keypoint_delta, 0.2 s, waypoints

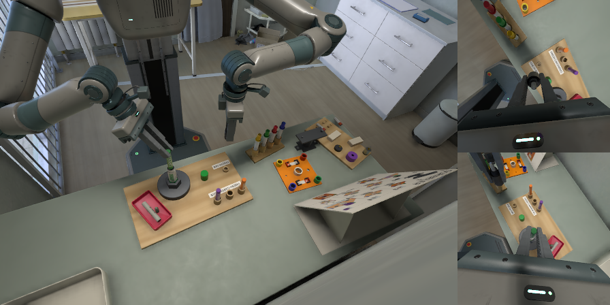R -139 617 456, 54 84 -10, -19 0 -98, 15. L 57 643 564, 0 100 -1, 7 -1 -100, 31. Base. Camera 847, 7 80 60, 100 -8 0

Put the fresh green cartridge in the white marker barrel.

R499506500500500496502500505 L500500500498500531502500468 B500500500
